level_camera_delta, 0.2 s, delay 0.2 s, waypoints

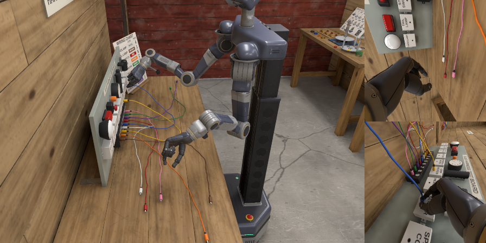R -332 754 1668, -74 67 -6, 8 0 -100, 2, tips 17 35 124, 16 58 126, 7 45 63, -10 43 56, -22 42 51. L -51 762 925, -29 64 -71, 93 0 -38, 12, tips 15 -27 125, 15 -66 125, 6 -44 75, -10 -40 66, -21 -40 59. Base. Camera 1733, 0 52 85, 100 0 0

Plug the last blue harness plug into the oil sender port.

R496503501500500501498t500517494i503482493m500500500r500500500l501499500 L499501500499501500499t500500500i500500500m500500500r500500500l500500500 B500501500
